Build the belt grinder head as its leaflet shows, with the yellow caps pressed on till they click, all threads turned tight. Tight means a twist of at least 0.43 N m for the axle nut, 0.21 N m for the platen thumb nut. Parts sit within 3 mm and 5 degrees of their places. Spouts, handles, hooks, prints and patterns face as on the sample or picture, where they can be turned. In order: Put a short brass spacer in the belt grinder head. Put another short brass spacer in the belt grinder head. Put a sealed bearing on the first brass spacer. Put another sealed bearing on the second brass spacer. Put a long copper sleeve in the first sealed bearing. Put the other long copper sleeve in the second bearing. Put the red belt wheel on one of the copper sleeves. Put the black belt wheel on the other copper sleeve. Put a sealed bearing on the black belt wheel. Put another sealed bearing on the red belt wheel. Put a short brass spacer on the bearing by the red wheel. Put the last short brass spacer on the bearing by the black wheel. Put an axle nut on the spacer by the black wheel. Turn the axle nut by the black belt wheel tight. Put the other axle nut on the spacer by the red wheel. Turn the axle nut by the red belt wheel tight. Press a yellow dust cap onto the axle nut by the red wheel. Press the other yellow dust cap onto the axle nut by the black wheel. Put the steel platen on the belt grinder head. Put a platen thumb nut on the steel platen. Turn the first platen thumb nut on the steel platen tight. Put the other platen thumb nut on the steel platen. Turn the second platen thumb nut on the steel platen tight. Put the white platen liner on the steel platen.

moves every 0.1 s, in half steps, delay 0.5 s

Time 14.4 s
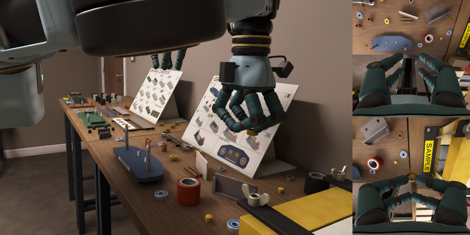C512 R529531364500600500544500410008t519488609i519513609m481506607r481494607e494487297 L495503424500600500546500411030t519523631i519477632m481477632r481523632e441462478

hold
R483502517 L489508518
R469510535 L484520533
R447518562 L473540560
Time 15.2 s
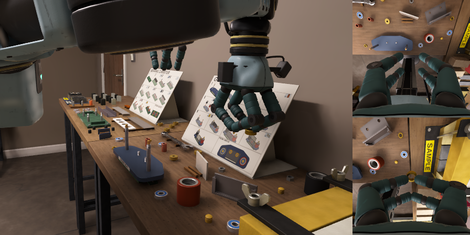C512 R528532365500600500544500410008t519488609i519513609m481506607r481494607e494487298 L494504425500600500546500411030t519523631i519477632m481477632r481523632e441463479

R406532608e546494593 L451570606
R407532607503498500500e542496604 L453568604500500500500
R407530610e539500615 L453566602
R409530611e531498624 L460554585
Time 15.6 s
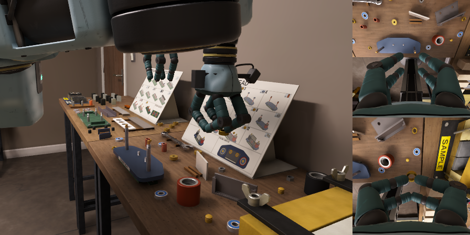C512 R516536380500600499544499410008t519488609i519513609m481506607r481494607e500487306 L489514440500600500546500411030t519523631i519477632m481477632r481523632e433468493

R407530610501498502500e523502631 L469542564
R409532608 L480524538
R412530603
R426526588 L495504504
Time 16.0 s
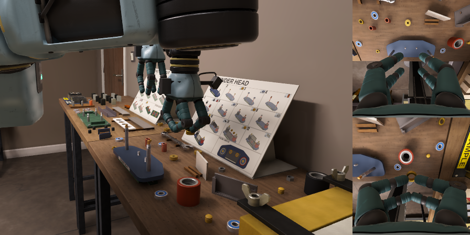C512 R502542398500600499545499411008t519488609i519513609m481506607r481494607e507486322 L482525457501600499546499411030t519523631i519477632m481477632r481523632e421475505

R441520567
R463512540
R482504519
R492500507502498499500
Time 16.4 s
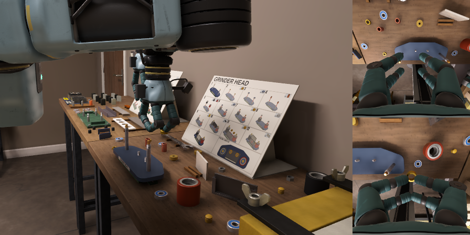C512 R487547416500600499546499411008t519488609i519513609m481506607r481494607e510487344 L478531466500600499546499411030t519523631i519477632m481477632r481523632e414478509

hold
R499498498502500499500
hold
hold
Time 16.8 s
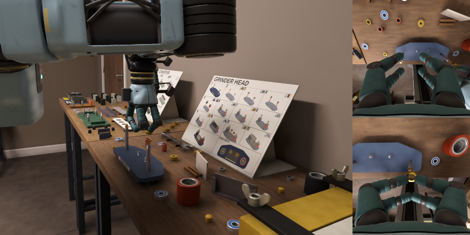C512 R479550425500600499546499411008t519488609i519513609m481506607r481494607e509488355 L477531466500600500546500411030t519523631i519477632m481477632r481523632e414478509

L499498498
hold
R500500497
R502500496 L500498497
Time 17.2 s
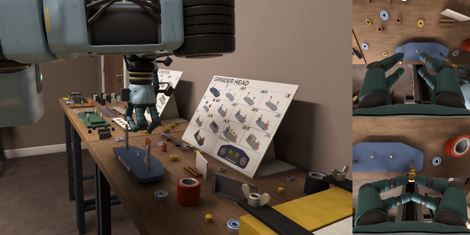C512 R479550425500600500546500411008t519488609i519513609m481506607r481494607e509488355 L477531466500600500546500411030t519523631i519477632m481477632r481523632e414478509

L502498496
hold
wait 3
R499512496
R499522496
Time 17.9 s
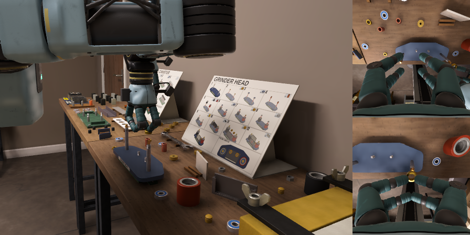C512 R480550425500600500546500411008t519488609i519513609m481506607r481494607e509488355 L478531466500600500546500411030t519523631i519477632m481477632r481523632e414478509

R499530496
R499530496
R499530498
R499528498
R499532498
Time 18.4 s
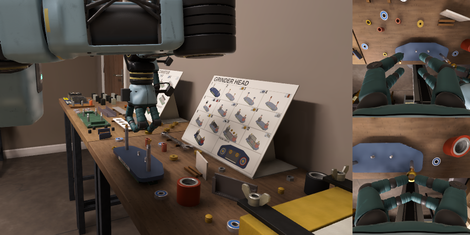C512 R480551425500600500546500411008t519488609i519513609m481506607r481494607e509489355 L478531466500600500546500411030t519523631i519477632m481477632r481523632e414478509

R499536498
R499550498
R499562498
R497568497
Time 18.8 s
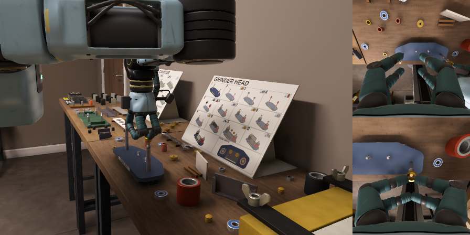C512 R480556425500600500546500411008t519488609i519513609m481506607r481494607e510491355 L478531466500600500546500411030t519523631i519477632m481477632r481523632e414478509

R497564497
R497552497
R499538498
R499522498
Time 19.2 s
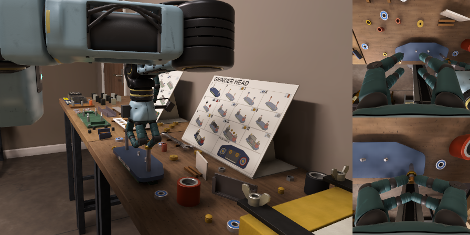C512 R480562425500600500546500411008t519488609i519513609m481506607r481494607e509495356 L478531466500600500546500411030t519523631i519477632m481477632r481523632e414478509

hold
hold
hold
hold
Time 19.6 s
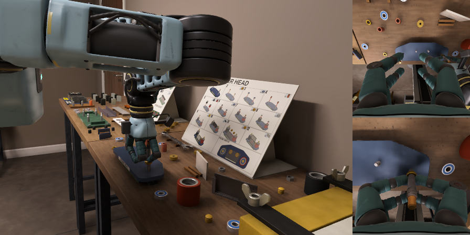C512 R480572425500600500546500411008t519488609i519513609m481506607r481494607e509499357 L478531466500600500546500411030t519523631i519477632m481477632r481523632e414478509

Lt500502500i500498500m500498500r500502500
Lt500513503i500488503m500488503r500512503
Lt500528503i500472503m500472503r500528503
Lt500537500i500462500m500462500r500538500
Lt500531497i500467497m500467497r500533497
hold
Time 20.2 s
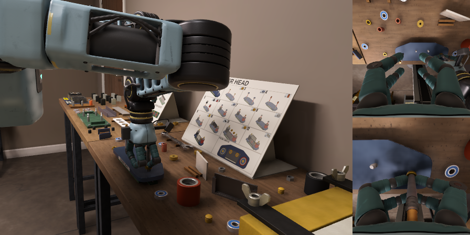C512 R480574425501600500546500411008t519488609i519513609m481506607r481494607e509500357 L478531466500600500546500411030t519523631i519477632m481477632r481523632e415478509

Li500490497m500490497r500510497
hold
Rm500497497r500503497
Rt500502499i500496498m500499499r500501499 L497500500t500489500i500512500m500512500r500488500
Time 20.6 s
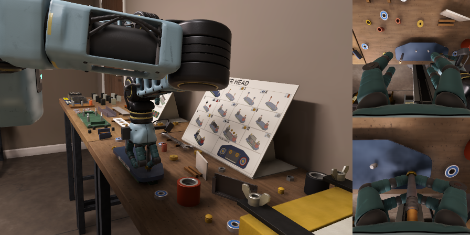C512 R480574425501600500546500411008t519488609i519513609m481506607r481494607e509500357 L478531466500600500546500411098t519558633i519444634m481444634r481556634e415478509

Rt500499500i500500499m500501500r500499500 L493500501i500512500m500512500r500488500
R499500498t500498500i500502500m500504500r500496500 L490504504t500489500i500511500m500511500r500489500
R499498498t500495500i500505500m500505500r500495500 L485506507t500490499i500510499m500510499r500490499
R499488498t500491500i500509500m500512501r500488501 L481508511t500490499i500511499m500511499r500489499
R499470498t500494500 L475510514t500489495i500511495m500511495r500489495
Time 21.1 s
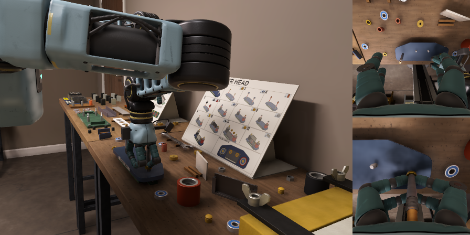C512 R480574425501600500546500411008t519488609i519513609m481506607r481494607e509500357 L478531466500600500546500411112t519565631i519435631m481435631r481565631e414478509

R499440498i500503500 L471514515t500488487i500512488m500512488r500488488
R499406498m500504501r500496501 L466516519t500483482i500517482m500517482r500483482
R497382497 L462518520t500486485i500514484m500514484r500486484
R499368498i500499500e502438490 L459518523t500490489i500511488m500511488r500489488
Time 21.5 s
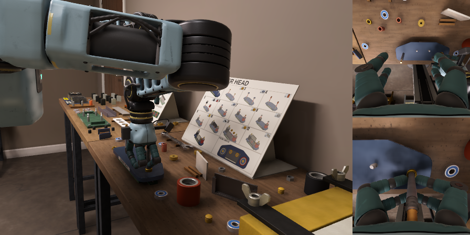C512 R480574425500600500546500411014t519485609i519516609m481510607r481490607e509500357 L476532467500600500546499411085t519550631i519449631m481449631r481551631e412479510

R499376498498500501500e499438493 L459520523t500491494i500509492m500509492r500491492
R499398498 L460520524t500492497i500508496m500508496r500491496
R497430497 L460520524t500497499i500503498m500503498r500497498
R497460497 L460520524t500497499i500504499m500504499r500495499e454508508
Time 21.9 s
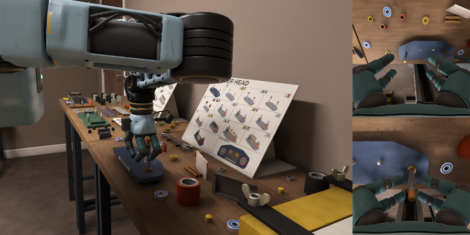C512 R480564425500600500546500411024t519480609i519521609m481519609r481481609e510494355 L472534470501600500546499411050t519532617i519466619m481466619r481534619e407481512

L460520524t500498499i500503498m500503498r500497498
R500494497 L459520523t500494497i500509495m500509495r500491495
L459520523t500498499i500503498m500503498r500497498
L460522521t500495497i500508496m500508496r500492496
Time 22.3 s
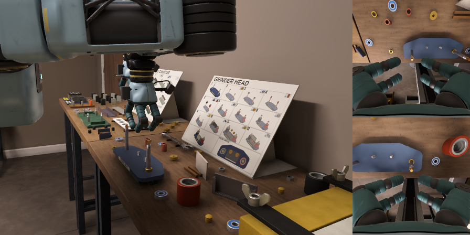C512 R480545425500600500546500411023t519480609i519520609m481519609r481481609e509485354 L465537474501600500546499411029t519521609i519477610m481477610r481523610e399483514

L462524523t500502502i500498503m500498503r500503503
L463526522i500497503m500497503
L465528520
L466530519t500502501
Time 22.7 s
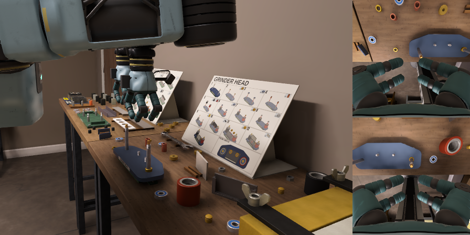C512 R480541425500600500546500411023t519480609i519520609m481519609r481481609e509484354 L459541478501600499546499411020t519518607i519482607m481482607r481518607e390485515

L469534516
L471536515
L473540515
L476542513
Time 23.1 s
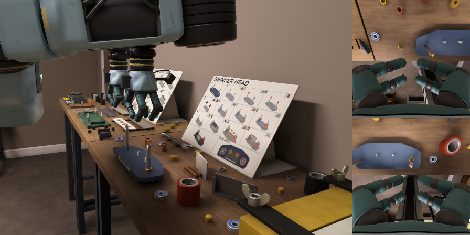C512 R480541425500600500546500411023t519480609i519520609m481519609r481481609e509484354 L453545482501600499546499411020t519518609i519482608m481482608r481518608e383488516

L479544510
L482546507
L485546505
L487548503
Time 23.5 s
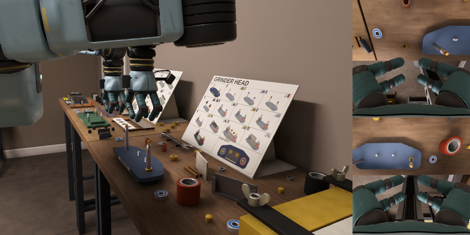C512 R480541425500600500546500411023t519480609i519520609m481519609r481481609e509484354 L448551485500600499546499411023t519520609i519481609m481481609r481519609e376490515

L491548502502498499500
L493548501
L494546500
L497542500
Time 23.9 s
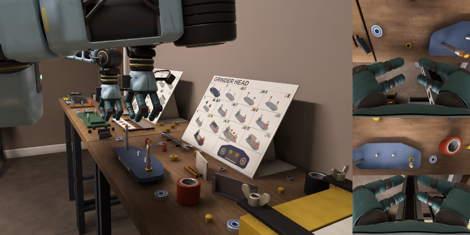C512 R480541425500600500546500411023t519480609i519520609m481519609r481481609e509484354 L445558488500600499546499411023t519520609i519480609m481480609r481519609e373493514

L499536498
L500530497
L499524496
L500516497
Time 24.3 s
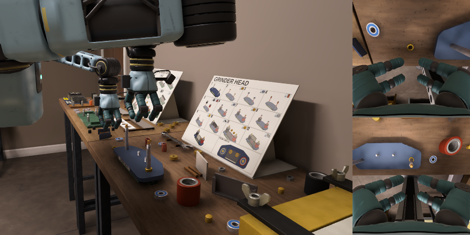C512 R480541425500600500546500411023t519480609i519520609m481519609r481481609e509484354 L443567488500600500547500412023t519520609i519480609m481480609r481519609e373494514

L499510498
hold
hold
hold
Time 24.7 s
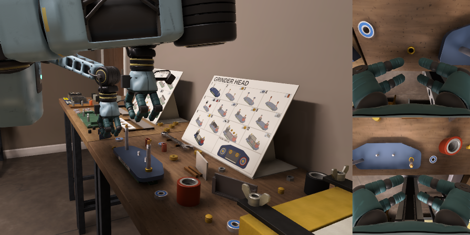C512 R480541425500600500546500411023t519480609i519520609m481519609r481481609e509484354 L443573489500600500547500412023t519520609i519480609m481480609r481519609e375495515

hold
L500512497
L500526497
L500538497
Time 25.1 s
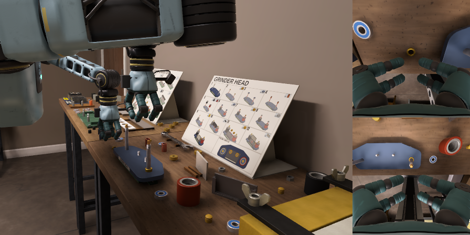C512 R480541425500600500546500411023t519480609i519520609m481519609r481481609e509484354 L443575489501600500547500412023t519520609i519480609m481480609r481519609e375496515

L499540498e523506502
L499536498e523502502
L499526498500500500500e517502501
L499514498
hold
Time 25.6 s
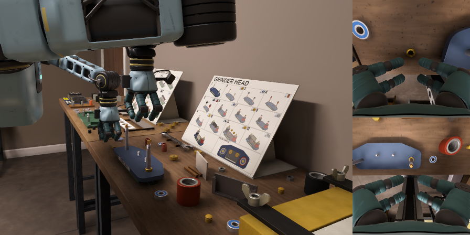C512 R480541425500600500546500411023t519480609i519520609m481519609r481481609e509484354 L443577489501600500547500412023t519520609i519480609m481480609r481519609e376496515

hold
hold
Lt500495500i500505500m500505500r500495500
hold
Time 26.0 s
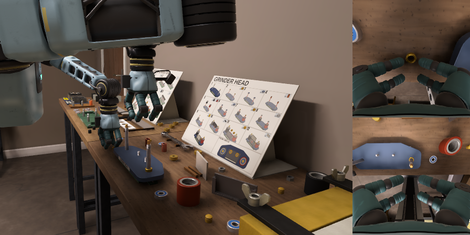C512 R480541425500600500546500411023t519480609i519520609m481519609r481481609e509484354 L443583489500600500547500412023t519520609i519480609m481480609r481519609e379497515

Lt500495500i500505500m500505500r500495500
Lt500495500i500505500m500505500r500495500
Lt500495500i500505500m500505500r500495500
Lt500495500i500505500m500505500r500495500
Lt500499500i500501500m500505500r500495500
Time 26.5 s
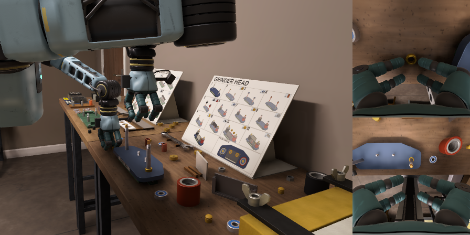C512 R480541425500600500546500411023t519480609i519520609m481519609r481481609e509484354 L443584489500600500547500412017t519516609i519483609m481483609r481517609e378497515

Lt500500499i500500499m500505500r500495500
Lm500505500r500495500
Lt500499499i500501499m500501500r500499500
Lt500497498i500504498m500501498r500499498
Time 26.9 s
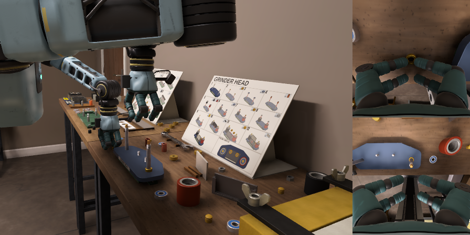C512 R480541425500600500546500411023t519480609i519520609m481519609r481481609e509484354 L443583489500600500547500412009t519512610i519487610m481489609r481511609e378497515

Lt500495497i500507496m500503496r500497496
Li500508495m500505495r500495495
Lt500495497
hold
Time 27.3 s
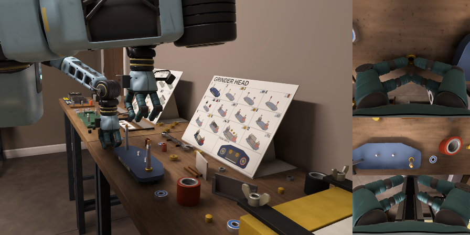C512 R480542425500600500546500411023t519480609i519520609m481519609r481481609e509484354 L443584489500600500547500412009t519512609i519487609m481493609r481507610e378497515

L500492497m500503498
L500484497
L499474498
L500464497
L502438493
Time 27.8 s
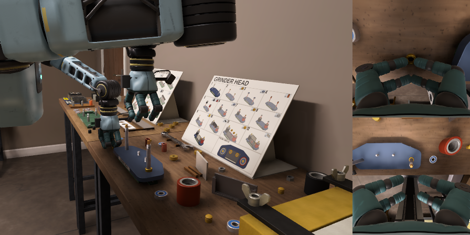C512 R480541425500600500546500411023t519480609i519520609m481519609r481481609e509484354 L443584489500600500547500412009t519512609i519487609m481494607r481506607e378497515

L505412488
L515390474
L523380462501500502500
L533378447
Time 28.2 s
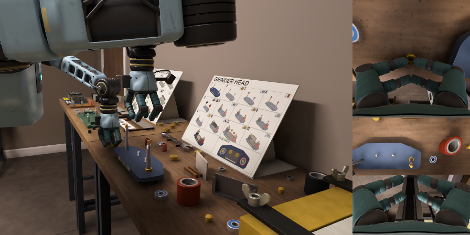C512 R480541425500600500546500411023t519480609i519520609m481519609r481481609e509484354 L443580489500600500547500412009t519512609i519487609m481494607r481506607e377496515

L540382436e566458506
L551406421
L556434412
L550474420
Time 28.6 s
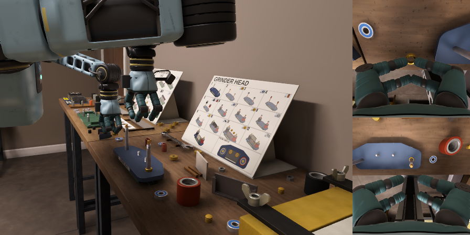C512 R480541425500600500546500411023t519480609i519520609m481519609r481481609e509484354 L445564486501600500547500412009t519512609i519487609m481494607r481506607e376493515

L537504439
L520516465
L508512482
hold
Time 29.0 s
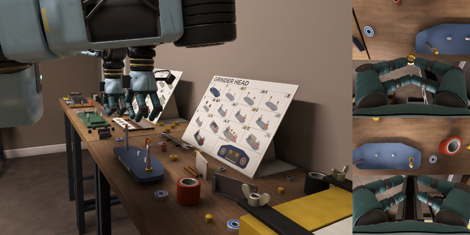C512 R480541425500600500546500411023t519480609i519520609m481519609r481481609e509484354 L453548475500600501547501412009t519512609i519487609m481494607r481506607e389487516

hold
L497500497
hold
L499506498
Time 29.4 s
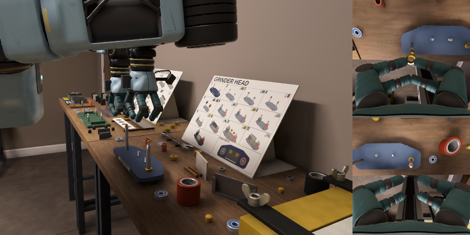C512 R480542425500600500546500411023t519480609i519520609m481519609r481481609e509484354 L458549467500600501547501412009t519512609i519487609m481494607r481506607e399486515

L499516498499500498500
L500526497
L500530497
L500530497
L497528497
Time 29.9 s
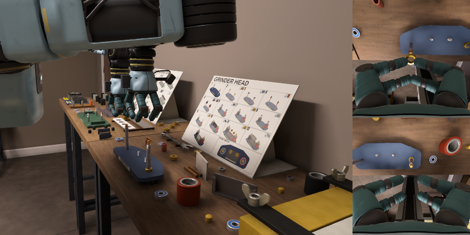C512 R480541425500600500546500411023t519480609i519520609m481519609r481481609e509484354 L458550467500600500547500412009t519512609i519487609m481494607r481506607e399486515

L497528497
L499532498
L499542498
L500558497
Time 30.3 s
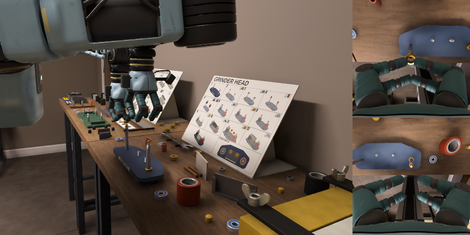C512 R480541425500600500546500411023t519480609i519520609m481519609r481481609e509484354 L458554467500600500547499412009t519512609i519487609m481494607r481506607e400488515

L500566497
L499566496
L499556496
L499544496
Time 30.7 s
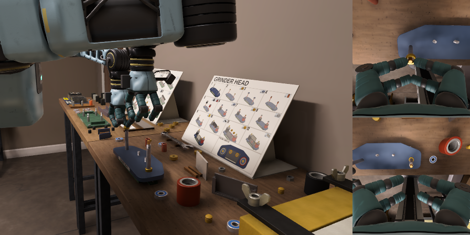C512 R480541425500600500546500411023t519480609i519520609m481519609r481481609e509484354 L458560467500600500547499412009t519512609i519487609m481494607r481506607e400490515

L499530496
hold
hold
hold
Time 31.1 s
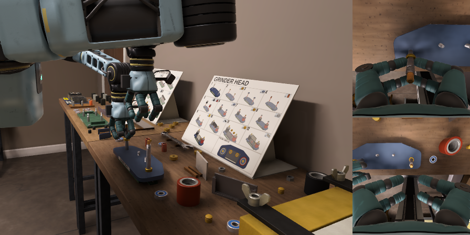C512 R480541425500600500546500411023t519480609i519520609m481519609r481481609e509484354 L458570467500600500547499412009t519512609i519487609m481494607r481506607e402494514

hold
R506500482500496500500t500496500i500504500m500504500r500496500 L500498497t500498499i500504498m500502499r500498499
R514502464500494500500 Lt500501500i500501500m500501500r500501500
R527510437500490500500 L500496497t500502500i500498500m500498500r500502500e504494499
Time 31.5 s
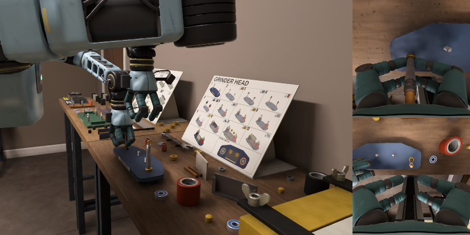C512 R480541425500600500546500411023t519480609i519520609m481519609r481481609e509484354 L458574467501600500547499412009t519512609i519486609m481494607r481506607e403496514

R536522416502486499500 L499494496t500505500i500495500m500496500r500504500e503492500
R539544408502484499500 L499478496t500508500i500491500m500489500r500511500e500488500
R536566410500484500500 L500458497t500506500i500492499m500489501r500511501e497480503
R528588428500488500500 L499424498i500498499
R519604449500492500500 L497396500m500495501
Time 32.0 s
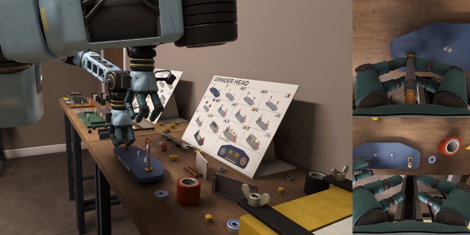C512 R481542422500600500548500412030t519477609i519523609m481522609r481478609e510484349 L458574467501600500547499412009t519512609i519486610m481494607r481507608e403496514

R511612470500494500500 L497376500i500502500r500502501
R506610482 L497370500
R502594490 L497386500
R500570494 L497412500
